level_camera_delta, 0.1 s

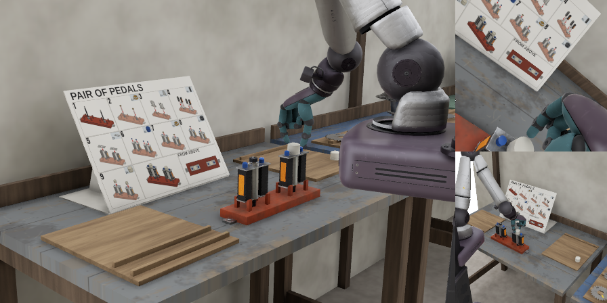R 164 310 1393, 0 100 0, -74 0 68, 19, tips 15 23 124, 16 71 125, 7 43 70, -10 40 62, -22 39 56. Base. Camera 1261, 0 24 97, 100 -1 0

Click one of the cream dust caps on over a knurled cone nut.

R505485511500500500511t499494500i499508500m500501504r500500502l500500502 B500500500
